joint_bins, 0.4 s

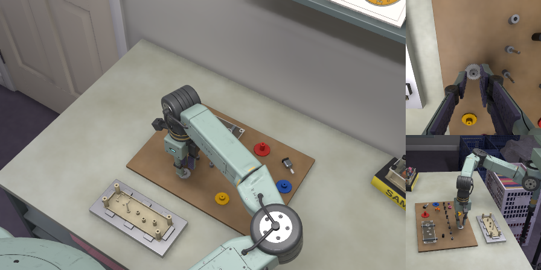R joints 23 104 -87 101 -76 90 -20, 671 240 50, 0 0 -100, 99 14 0, 22. Torso joints 600. Base. Camera 148 -277 1148, 46 40 -80, 66 -75 1

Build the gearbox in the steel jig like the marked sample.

128 124 124 130 124 124 129 47 128 128 128 128
